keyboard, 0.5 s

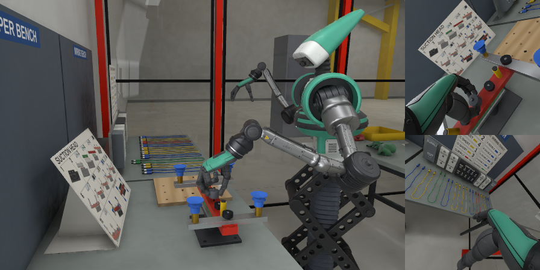R 240 159 1815, 0 100 0, -98 0 18, 96, tips 15 -12 123, 21 106 124, 4 106 125, -13 107 122, -28 104 102. L 37 351 858, -1 100 -1, 99 1 -13, 22, tips 15 -28 124, 24 -65 125, 7 -65 125, -10 -43 56, -22 -42 51. Base. Camera 463, 0 20 98, 100 -1 0

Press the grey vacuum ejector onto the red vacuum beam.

L> f7 x15
